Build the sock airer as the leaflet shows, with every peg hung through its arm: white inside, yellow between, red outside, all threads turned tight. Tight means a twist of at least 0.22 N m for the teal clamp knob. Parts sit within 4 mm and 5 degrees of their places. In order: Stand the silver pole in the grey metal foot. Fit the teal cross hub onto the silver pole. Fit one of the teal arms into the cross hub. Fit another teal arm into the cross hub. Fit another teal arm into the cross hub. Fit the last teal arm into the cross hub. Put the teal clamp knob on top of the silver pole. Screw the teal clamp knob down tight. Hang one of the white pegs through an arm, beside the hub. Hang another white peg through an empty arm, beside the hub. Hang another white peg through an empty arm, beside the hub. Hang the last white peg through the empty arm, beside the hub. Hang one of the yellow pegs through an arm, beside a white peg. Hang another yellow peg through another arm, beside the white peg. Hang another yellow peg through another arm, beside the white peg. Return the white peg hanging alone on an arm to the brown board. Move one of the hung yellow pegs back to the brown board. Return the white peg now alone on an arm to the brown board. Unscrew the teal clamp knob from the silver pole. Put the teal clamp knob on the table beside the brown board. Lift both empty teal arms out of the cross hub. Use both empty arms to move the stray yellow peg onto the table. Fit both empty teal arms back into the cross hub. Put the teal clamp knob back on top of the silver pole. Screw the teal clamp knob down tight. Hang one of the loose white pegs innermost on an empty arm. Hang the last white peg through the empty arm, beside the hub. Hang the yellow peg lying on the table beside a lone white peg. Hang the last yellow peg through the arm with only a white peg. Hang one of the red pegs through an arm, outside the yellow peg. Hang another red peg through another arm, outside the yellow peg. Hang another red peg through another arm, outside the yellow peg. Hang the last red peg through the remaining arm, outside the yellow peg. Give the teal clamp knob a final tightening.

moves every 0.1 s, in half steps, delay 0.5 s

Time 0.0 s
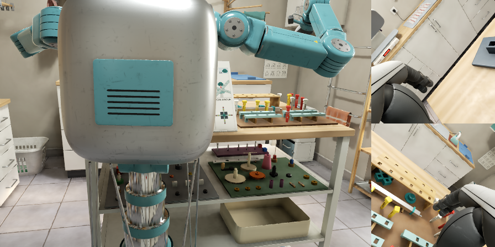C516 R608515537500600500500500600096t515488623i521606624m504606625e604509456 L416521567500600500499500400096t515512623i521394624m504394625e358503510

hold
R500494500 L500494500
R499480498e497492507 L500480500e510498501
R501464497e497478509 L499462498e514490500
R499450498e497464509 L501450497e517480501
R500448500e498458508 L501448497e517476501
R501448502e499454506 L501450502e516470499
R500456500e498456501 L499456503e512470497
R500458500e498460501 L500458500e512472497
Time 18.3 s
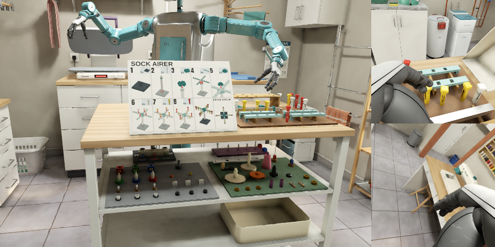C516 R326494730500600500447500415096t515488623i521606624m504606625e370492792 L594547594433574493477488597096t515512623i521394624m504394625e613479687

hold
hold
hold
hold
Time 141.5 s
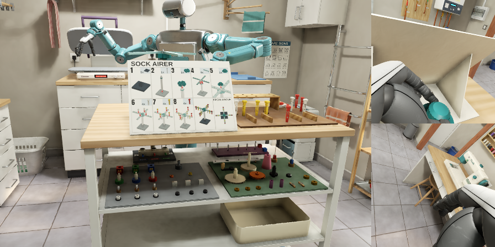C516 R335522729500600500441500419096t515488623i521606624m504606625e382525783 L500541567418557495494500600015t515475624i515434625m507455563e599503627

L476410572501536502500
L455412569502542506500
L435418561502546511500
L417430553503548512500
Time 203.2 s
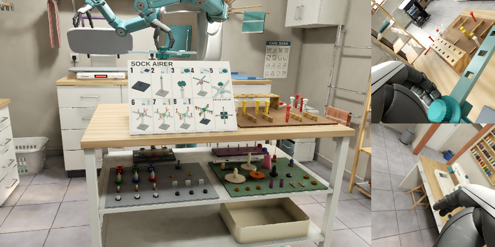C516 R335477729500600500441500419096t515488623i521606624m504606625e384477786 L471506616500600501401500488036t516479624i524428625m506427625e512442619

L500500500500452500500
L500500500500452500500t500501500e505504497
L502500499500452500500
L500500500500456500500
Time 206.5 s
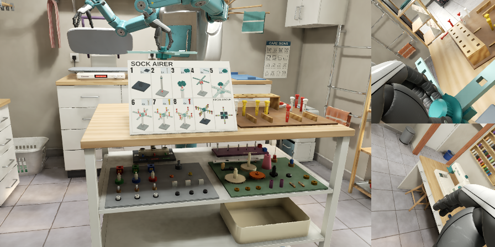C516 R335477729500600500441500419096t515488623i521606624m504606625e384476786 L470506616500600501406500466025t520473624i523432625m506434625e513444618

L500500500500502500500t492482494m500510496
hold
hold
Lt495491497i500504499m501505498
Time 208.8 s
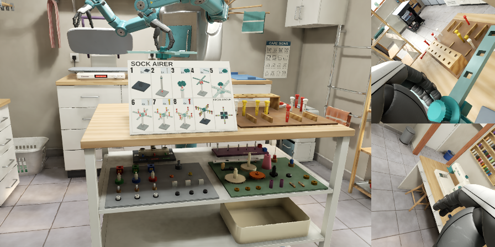C516 R335477729500600500441500419096t515488623i521606624m504606625e384477786 L470506616500600501400500494035t516478624i524428625m507428625e512441619

L502500499500404500500
L502500499502404499500e553502479
L502500499502402499500
L500500500500402500500
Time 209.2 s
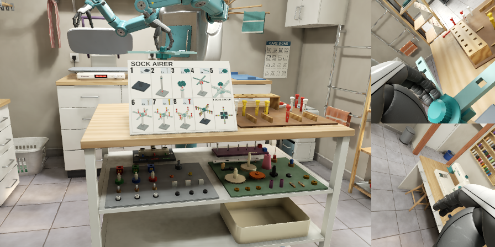C516 R335477729500600500441500419096t515488623i521606624m504606625e384477786 L470506616500600500412500453040t515481624i524425625m507426625e513444618

L501500502500402500500e586490481
L501500502500404500500
L502500499501404502500
L502500499501404502500e591482499
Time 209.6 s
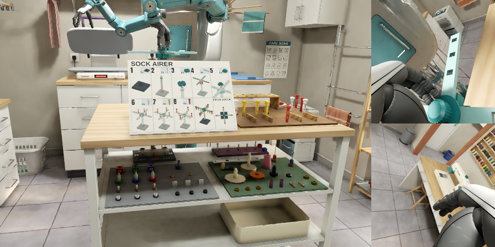C516 R335477729500600500441500419096t515488623i521606624m504606625e384477786 L470506616500600500463500407040t515481624i524425625m507426625e521446614

L500500500501410502500
L501500502500422500500
L501498502500440500500
L501498502501456502500
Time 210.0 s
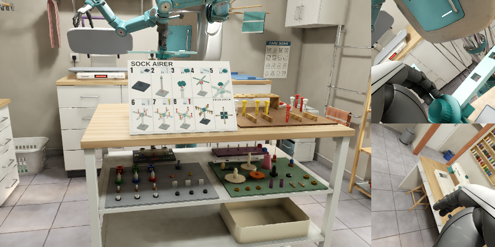C516 R335477729500600500441500419096t515488623i521606624m504606625e384477786 L470506616501600500532500405040t515481624i524425625m507426625e538444610

L498500501501476502500
Le507504500
L500500500
Lt500498500i500501500m500503500
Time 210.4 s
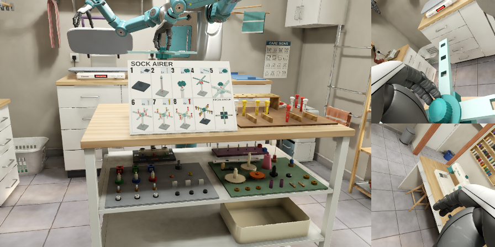C516 R335477729500600500441500419096t515488623i521606624m504606625e384477786 L471506616500600500581500442040t515481624i524425625m507426625e554440611

Lt500495500i500503500m500505500
hold
Li500503500m500505500
Lt500497500i500503500m500505500
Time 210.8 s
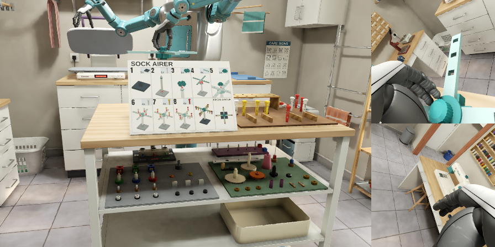C516 R335477729500600500441500419096t515488623i521606624m504606625e384477786 L470506616500600501589501455040t515481624i524425625m507426625e558438612

Lt500497500m500505500
Lt500500501i500503501m499500500
Lt500502501i500503501m500499500
Lt500502500i500504501
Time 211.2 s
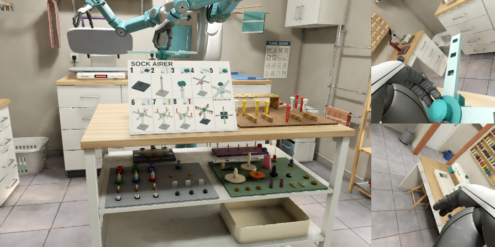C516 R335477729500600500441500419096t515488623i521606624m504606625e384477786 L470506616500600501589501454032t515476624i524428625m507431625e559439612

Li500506500
Lt500497499i500502499m500501499
Lt500488498i499505498m500505498
Lt501482497i499506498m499507498
Lt501485497
Lt502483496i499509498m500508498
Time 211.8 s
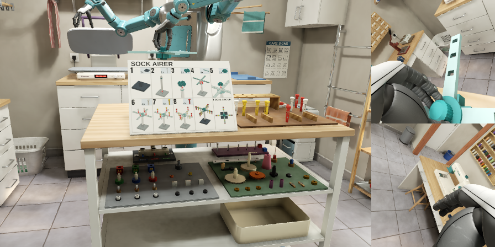C516 R335477729500600500441500419096t515488623i521606624m504606625e384477786 L470506616500600501589501454030t515478625i524432626m506432626e559439612

Lt502481495i499511497m500510497
Lt502480494m500510496
hold
hold
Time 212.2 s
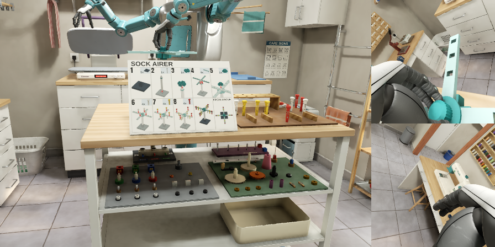C516 R335477729500600500441500419096t515488623i521606624m504606625e384477786 L471506616500600501589501454026t515475624i524434625m506433625e559439612

L500500500500518500500
L500500500498538501500
L500500500500548500500
L499500498500548500500t499479493i498511496m500510496
L500500500500548500500t497476492i498513496m500511496e461510495
L500500500500546500500t495474491i498515495
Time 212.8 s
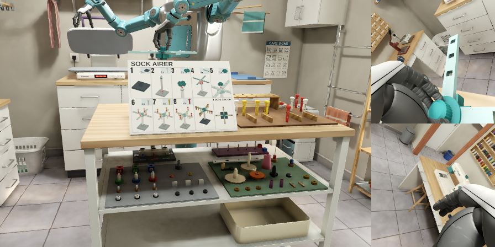C516 R335477729500600500441500419096t515488623i521606624m504606625e384477786 L470506616500600501589501454024t515474624i524435625m506434625e559439612

L501500502500530500500t493473490i498516495m500511495
Lt490473490
Lt488473490
hold
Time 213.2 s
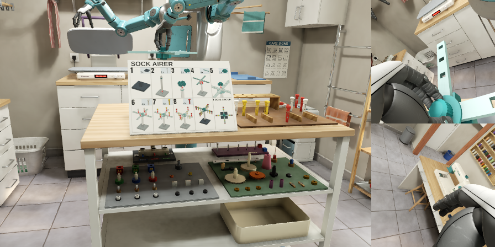C516 R335477729500600500441500419096t515488623i521606624m504606625e384477786 L470506616500600501571501430024t521473624i524434625m506435624e553444610

Lt487473490
Lt495487497i499508498m500505498
Lt501500500i500500501m500501500
Lt500501500i500499500m500499500
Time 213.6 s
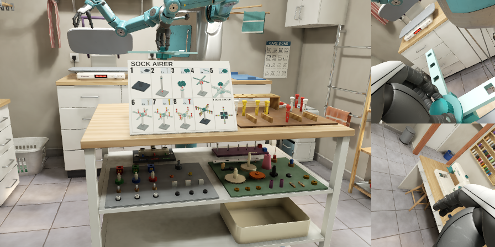C516 R334477729500600500441500419096t515488623i521606624m504606625e384477786 L470506616499600501555501417022t525472624i524434625m506437624e548445610

Lt499501500i500499500m500498500
L500500500t498502500i500498499m500497500
Lt499502500i500497500m500497500
Lt495505500i500495500m501494500
Lt492504500i500497500m501494500
Lt492502500m501496501
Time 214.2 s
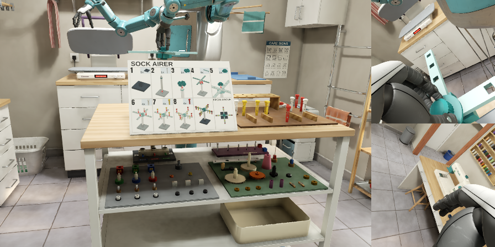C516 R335477729500600500441500419096t515488623i521606624m504606625e384476786 L471506616500600501555501417025t527474624i524433626m505436624e548445610

Lt494500500
hold
Lt498500500
hold
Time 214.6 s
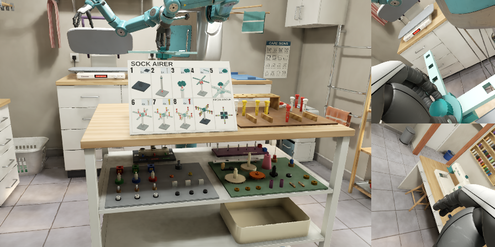C516 R335477729500600500441500419096t515488623i521606624m504606625e384477786 L471506616500600501555501416031t525477624i524429626m506432624e548445610

hold
L500496500t499504500i500496500m500496500
L500490500
L500482500
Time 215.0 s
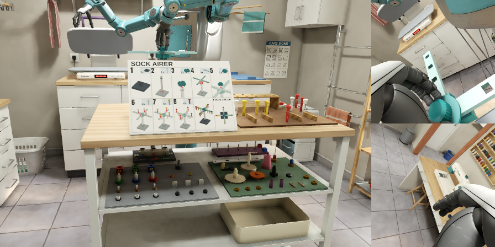C516 R335477729500600500441500419096t515488623i521606624m504606625e384476786 L471506616500600501555501416036t516479624i524428625m507428625e548445610

L500480500499498498500
L500480500499484498500t500501500
L500484500500468500500
L502484499500448500500e546478508
L502486499500432500500e552464513
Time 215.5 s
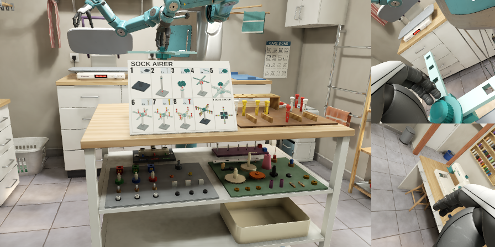C516 R335477729500600500441500419096t515488623i521606624m504606625e384476786 L471505616500600501555501416042t515482624i524425625m507425625e548444610

L500486500500418500500e554452519
L500486500500410500500e543440524
L500486500501418502500e526432528
L498488501501430502500
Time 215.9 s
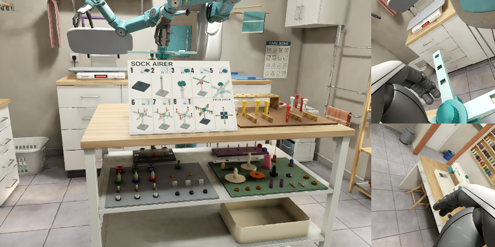C516 R335477729500600500441500419096t515488623i521606624m504606625e384476786 L470501616500600500567500426044t515483624i524424625m507424625e551442610

L498490501500436500500
L500492500500440500500e481434532
L501496502502442499500e488466518
L501500502502442499500e493500500
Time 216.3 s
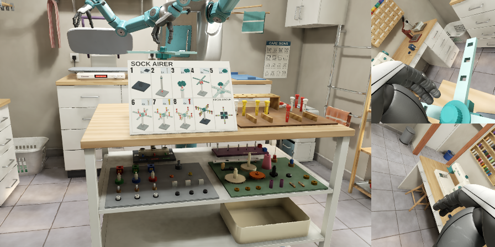C516 R335477729500600500441500419096t515488623i521606624m504606625e384477786 L471498615500600500597500477044t515483624i524424625m507424625e561432614

L499500498500438500500e491520487
L499500498498432501500e486530478
L497498499498430501500e474530479
L497498499499440503500e468524485
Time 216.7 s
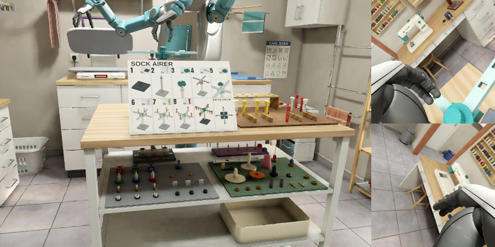C516 R334477729500600500441500419096t515488623i521606624m504606625e384477786 L471496616500600500598500521044t515483624i524424625m507424625e560417621

L500500500501456502500
L500500500500478500500
hold
hold
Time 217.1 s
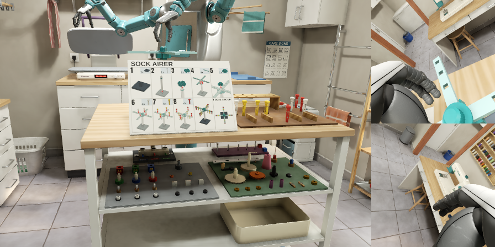C516 R335477729500600500441500419096t515488623i521606624m504606625e384476786 L471496616500600500578500563044t515483624i524424625m507424625e558419619

Li500499500
Lt500504501i499494501m499505497
Lt500513502i497485502m498521485
Lt500523500i495480500m499528469
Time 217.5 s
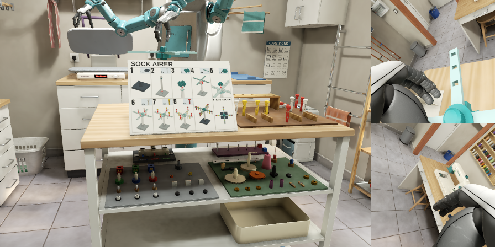C516 R335477729500600500441500419096t515488623i521606624m504606625e384477786 L470496616499600500559500581044t515483624i524424625m507424625e552422617

Lt500524498i494478497m501526456
Lt500518497i494484496m502513465
Lm501504484
Li498497499m500501494
Lm500500497
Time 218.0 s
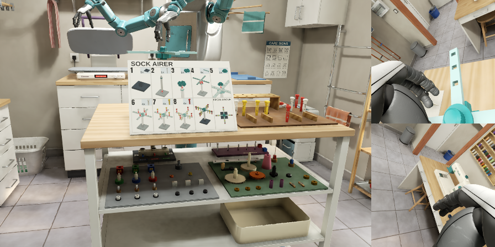C516 R335477729500600500441500419096t515488623i521606624m504606625e384477786 L470496616500600500559500581050t515491626i522413627m505438617e552422617

hold
hold
hold
L509498484500496500500t500495502i499512502
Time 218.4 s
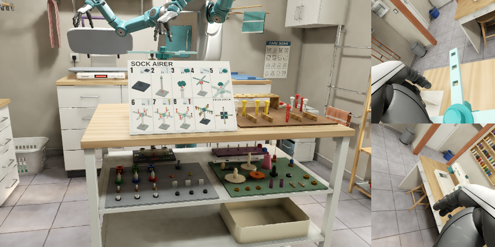C516 R335477729500600500441500419096t515488623i521606624m504606625e384477786 L470496616500600500559500581071t515512623i516395624m506457578e552422617

L519494468499494498500t500489502i499517502
L535490445499492498500t500488501i500516501e548526492
L549490426498490497500t500488500i500512500e560534493
L564494412499488496500i500511500e569546495
L576504408498484494500i500512500e572548500
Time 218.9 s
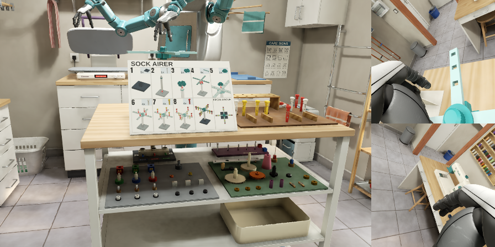C516 R335477729500600500441500419096t515488623i521606624m504606625e384477786 L470496616500600500559500581072t515513623i515394624m506457575e552422617

L587518415497482495500t500497498i500512500e571550505
L592536426496482493500t500492500i500511500e570556508
L596552443496482493500t500488500i500505500
L598566456496482493500t500488500i500504500e565558519
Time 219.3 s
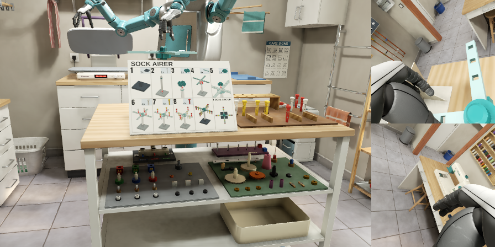C516 R335477729500600500441500419096t515488623i521606624m504606625e384477786 L477494605501600499554500584051t515501626i515413625m506457575e561426616

L596574472497482492500t500489500e563558523
L595580480498482494500t500490500e558558526
L593582484498482494500t500495499i501508498m500500499e551550526
L594584485498484494500t500499500i500501500m499500500
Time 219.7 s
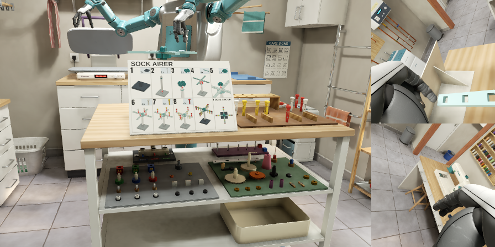C516 R335477729500600500441500419096t515488623i521606624m504606625e384477786 L495498587505600498544499590037t515494624i515427625m506457575e576437617

L593584484498484494500t500499500
L593584484498482494500t501490498i501507498m500500499
L593584484498482494500t500498500i500499500m501500500
L593582484498484494500t500499500
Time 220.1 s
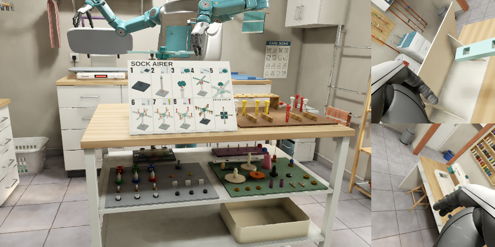C516 R335477729500600500441500419096t515488623i521606624m504606625e384477786 L515513580510599497532499595021t515480625i515430625m506457574e589449622

L587576485498486494500m500500501
L579568488498486494500
L564556488498488497500
L549544491498490497500
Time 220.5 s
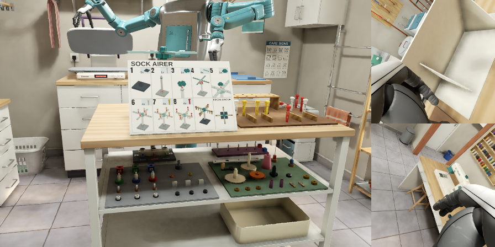C516 R335477729500600500441500419096t515488623i521606624m504606625e384477786 L535531577514599498520499598016t515476624i516434625m506457574e597457628

L534532494e499510503
L522520497501496497500e499510503
hold
L502502499
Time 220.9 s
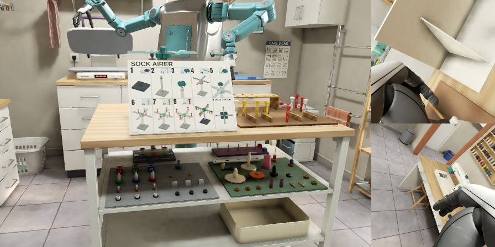C516 R335477729500600500441500419096t515488623i521606624m504606625e384477786 L554547574519598499509499600015t515475624i515432625m506457574e600460631

hold
L500500500
hold
L494504499
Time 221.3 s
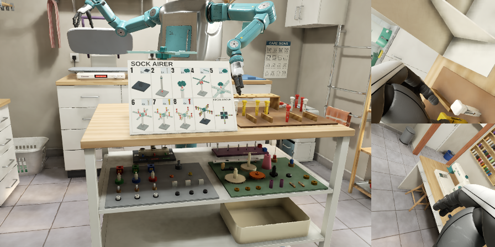C516 R335477729500600500441500419096t515488623i521606624m504606625e384477786 L562554572521598500504500600015t515475624i515432625m506457574e600462631

L484514494498500501500
L480524492
L484532494
L491532497
L497526499
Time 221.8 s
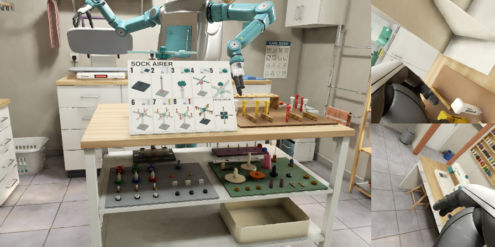C516 R335477729500600500441500419096t515488623i521606624m504606625e384477786 L563554572521598500503500600015t515475624i515432625m506457574e600462631

L500516500
L500508500
hold
hold
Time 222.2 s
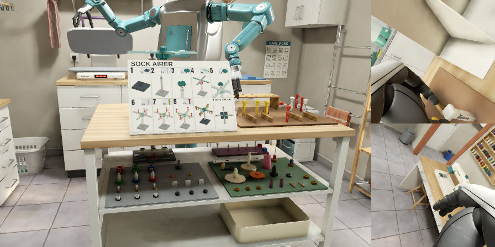C516 R335477729500600500441500419096t515488623i521606624m504606625e384477786 L559559571521598499503500600015t515475624i515432625m506457574e596464627

Lt500496500i500504500
hold
Lt500496500i500504500
Lt500496500i500504500
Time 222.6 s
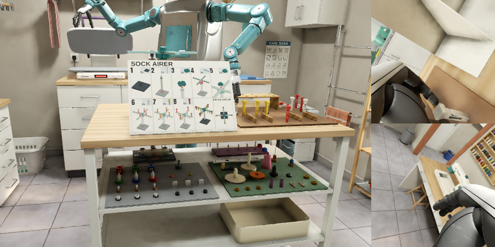C516 R335477729500600500441500419096t515488623i521606624m504606625e384477786 L559563571521598499503500600015t515475624i515432625m506457574e594465625

Li500504500
Lt500497500i500504500
Lt499497500i500505500
Lt500498499i500503499
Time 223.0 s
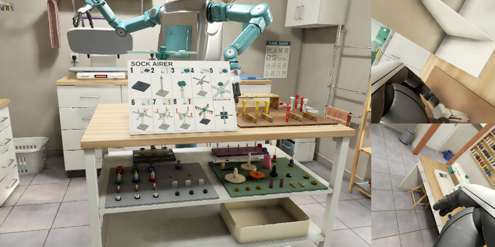C516 R335477729500600500441500419096t515488623i521606624m504606625e384477786 L559563571521598499503500600011t516472624i516435625m506457574e594465625

Lt500494498i501506498m500500498
Lt501490497i501509496m500500497
hold
Li501509497m500500497
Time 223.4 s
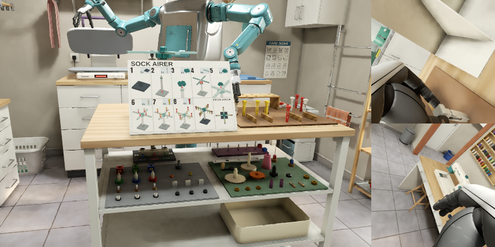C516 R335477729500600500441500419096t515488623i521606624m504606625e384477786 L559563571521598499503500600007t516469624i516438626m506457574e594465625

Lm500500497
Li501508498m500500497
Lm500500497
L500498500
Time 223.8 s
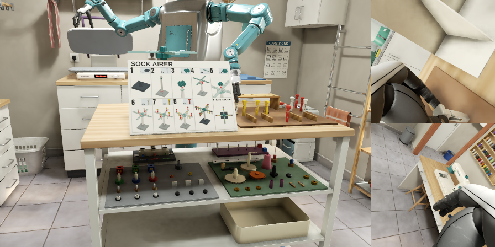C516 R335477729500600500441500419096t515488623i521606624m504606625e384477786 L559563571521598499503500600005t515469624i516440625m506457572e594465625

L500484500m500500497
L498464501
L491440504m500500497
L477422508500502500500
L453410517500508500500m500499497
